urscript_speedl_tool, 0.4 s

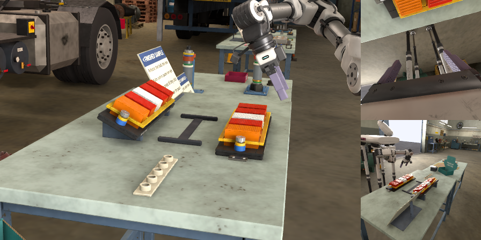R 288 246 1303, 48 87 -9, 22 -2 98, 110. Base. Camera 427, 1 25 97, 100 -4 0

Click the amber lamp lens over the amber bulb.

halt
